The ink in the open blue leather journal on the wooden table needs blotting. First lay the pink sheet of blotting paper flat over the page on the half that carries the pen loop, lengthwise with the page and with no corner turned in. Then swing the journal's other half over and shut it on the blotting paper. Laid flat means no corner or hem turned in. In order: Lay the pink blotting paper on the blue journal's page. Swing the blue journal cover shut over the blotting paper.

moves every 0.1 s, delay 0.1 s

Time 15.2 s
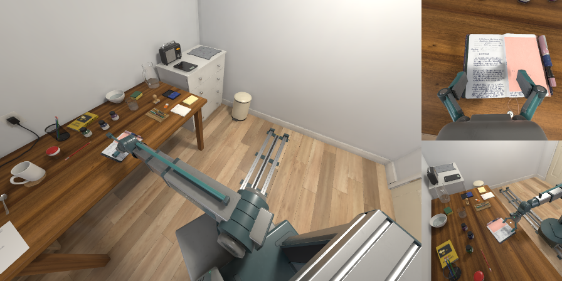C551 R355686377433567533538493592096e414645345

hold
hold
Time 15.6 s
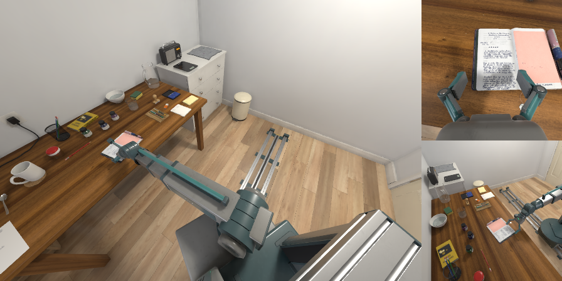C551 R356688372431564533538494592096e416648340

R500513498
R501515498
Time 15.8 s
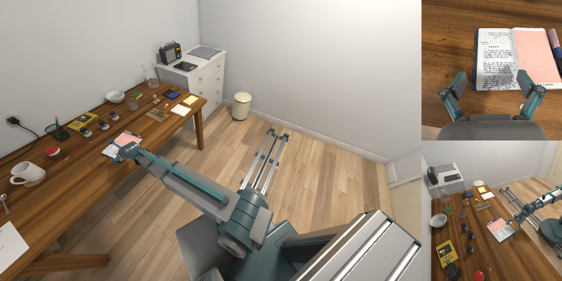C551 R356689372431564533538494592096e416648340

R501512500501500500500
R501507501
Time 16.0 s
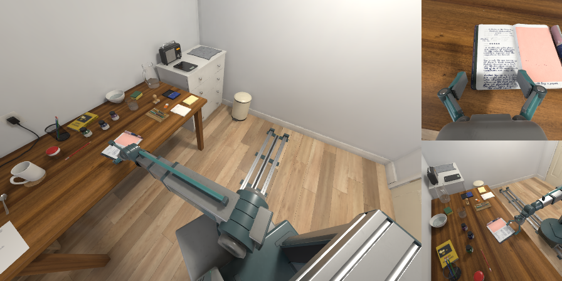C551 R356692372431564533538493592096e416650339

R501505502
R501503503499500500500
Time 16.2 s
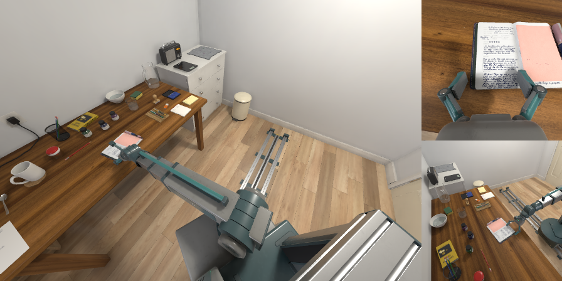C551 R357693372431564534538493592096e417652339

R501503502498500501500
R501504502497500501500
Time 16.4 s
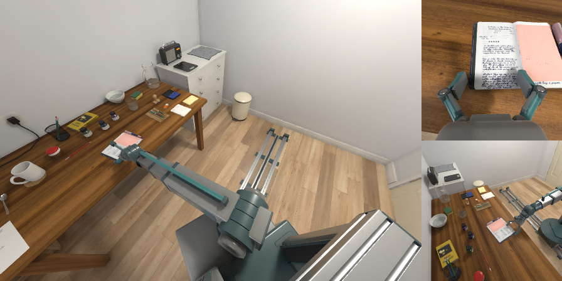C551 R357693372431564533538493592096e417652340

R501505501
hold
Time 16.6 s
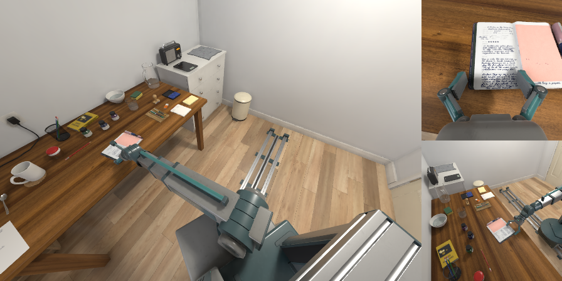C551 R357693373430564533538494592096e417652340

R500506500498500500493
hold
hold
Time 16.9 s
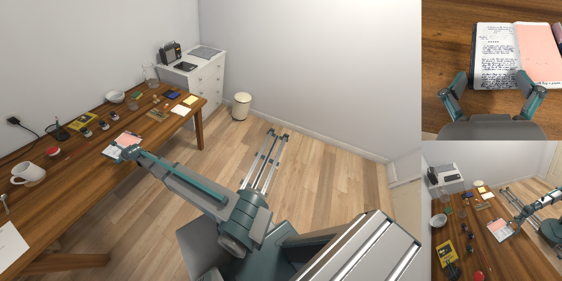C551 R357693373430563533538494592096e417652340

R500506500498500500504
R500506501
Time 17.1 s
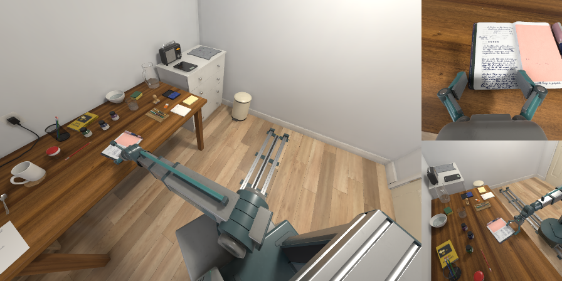C551 R357693373430563533538494592095e417652340

hold
hold
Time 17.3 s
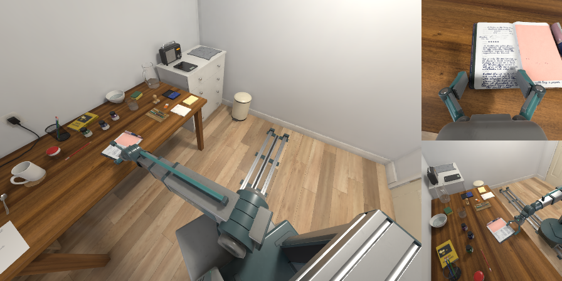C551 R357693372430563534539494592094e417652340

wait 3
R500506501496500501500
R500505502494500501500
R500503502491500502500
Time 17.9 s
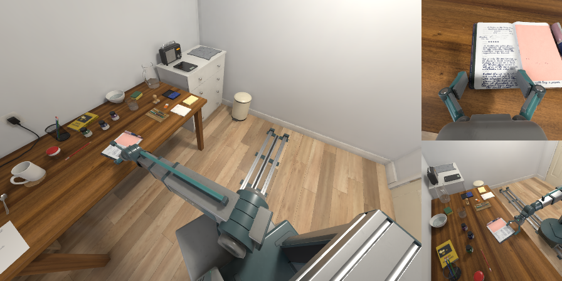C551 R357693372430563534539494592094e417652340

R500501502488500503500
R500499502485500505500
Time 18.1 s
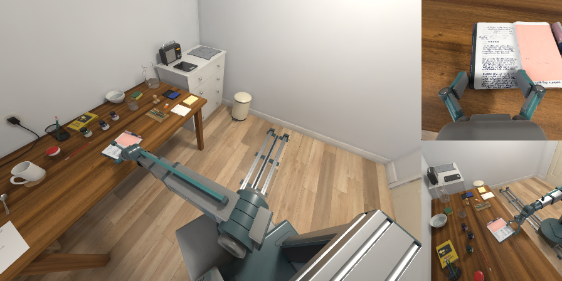C551 R357693373430563532539496592094e417652341

R500498503483500507500
R501497504480500508500
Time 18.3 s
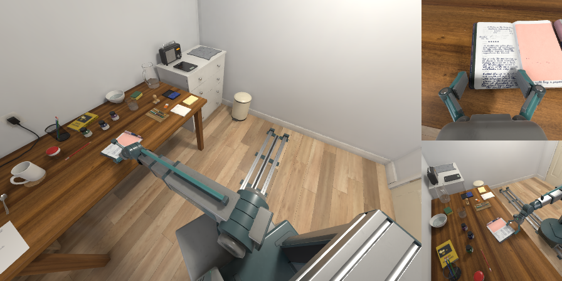C551 R357692373428564528538503592094e418651343

R501496504478500508500
R501495505476500509500
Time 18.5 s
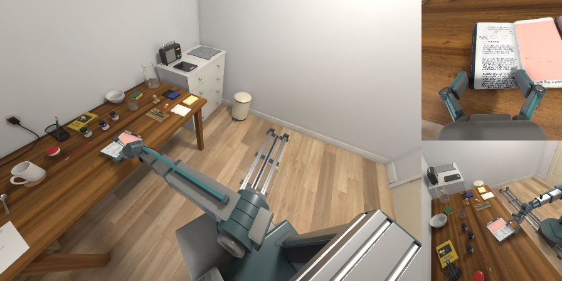C551 R357690373426563522538512592094e419650346

R502494506475501509500
R502494507474501510500
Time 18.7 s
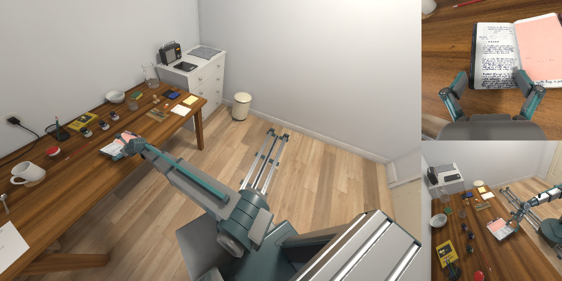C551 R357688374423562515537524590094e421649350

R502494507474501510500
R502495508475501509500
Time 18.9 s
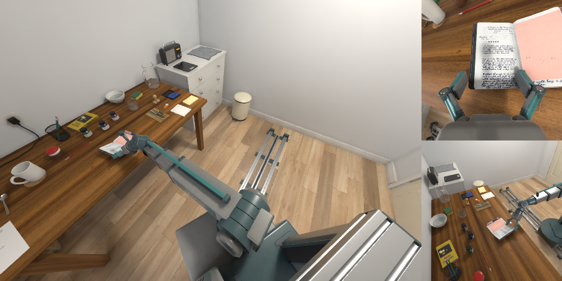C551 R358686374419559507535538586094e422649355

R503496508475501509490
R503496509476501509500
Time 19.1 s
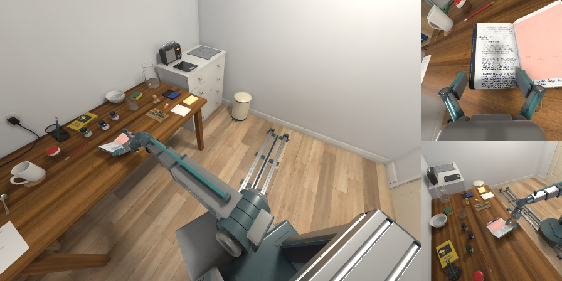C551 R358685376416554500533551580094e424650359

R504496509476501509500
R504496510476500509500
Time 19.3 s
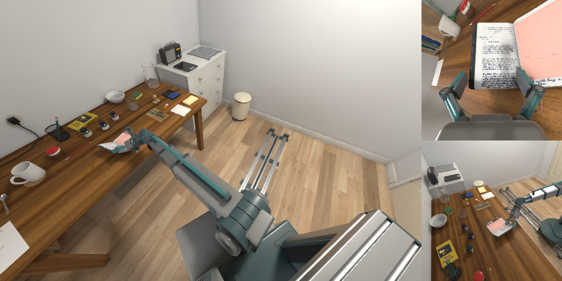C551 R359683377413549493530562572093e426651364

R504497510476500509490
R504497510476500509500
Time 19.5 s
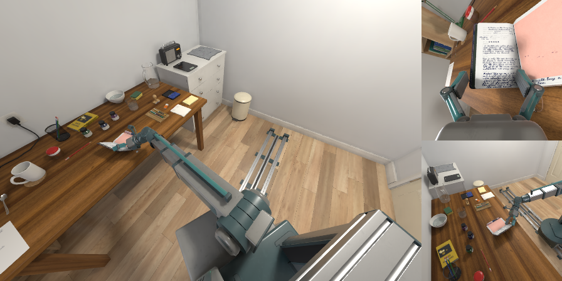C551 R359681378411544488527572564091e427652368

R505498510477500509490
R505498511477500509490
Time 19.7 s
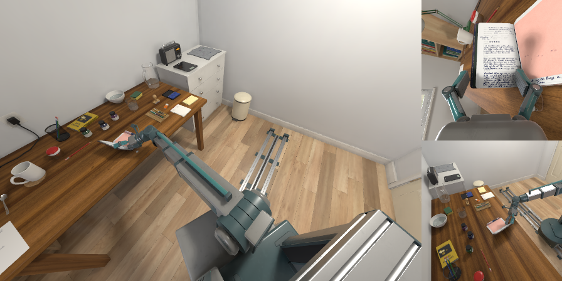C551 R360679380409537482522581554088e429654372

R505499511477500509490
R506499512477500509490
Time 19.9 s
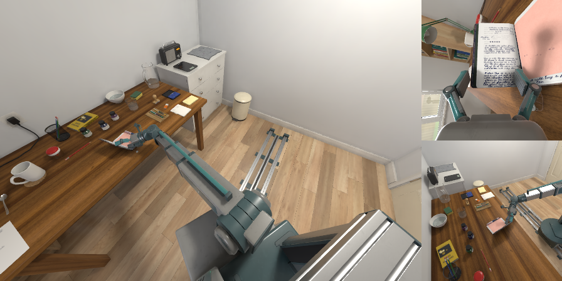C551 R361678382407530478518588543087e430657376

R506499512478500509490
R507500512478500509500
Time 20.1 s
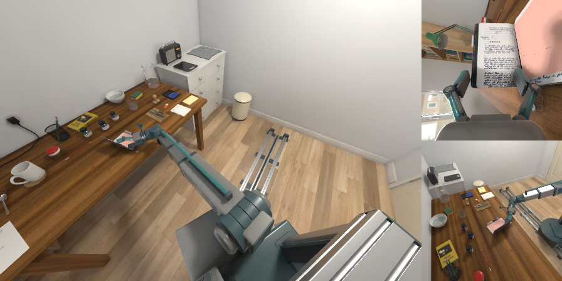C551 R362678384406522475513594531086e432660379

R506503513478500509492
R506504513479500509500
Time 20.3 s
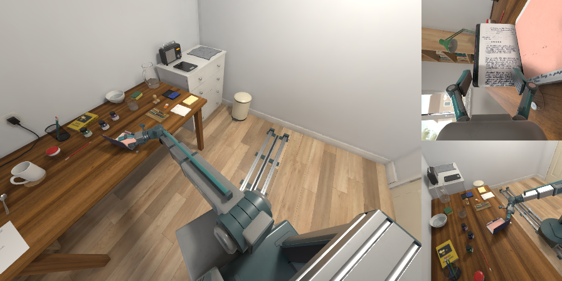C551 R364677386405513473508598520081e433663382

R505506512480500508500
R504507510482500507500
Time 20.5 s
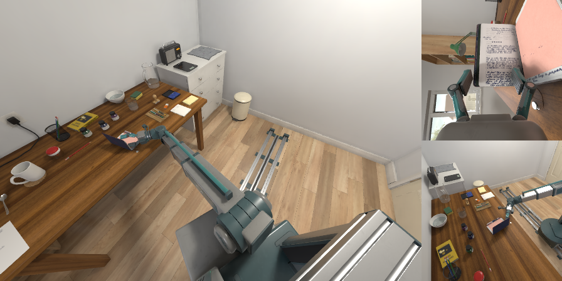C551 R365676388404504472502600507078e434668385

R503506508485500505505
R501498506492499503500
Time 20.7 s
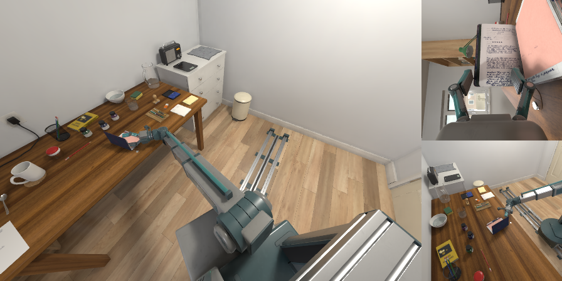C551 R366677390404496472497600496077e435672387

R500489504499498500507
R500479505505498498500
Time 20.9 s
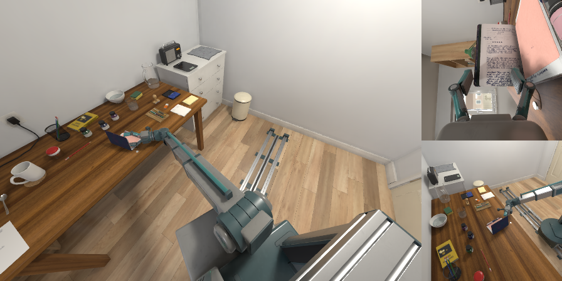C551 R366677391404492472495599489077e435674388

R502474506509499496500
R504476510512500495500
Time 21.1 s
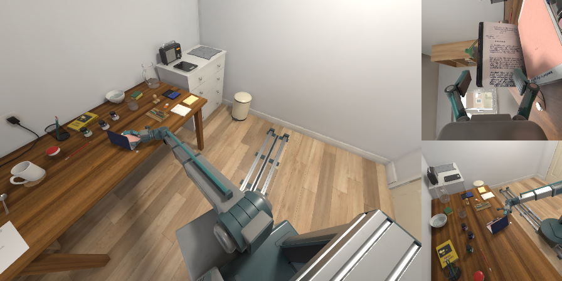C551 R366674392405493471496599491084e435671389

R506480514513500495500
R509488518514500495500
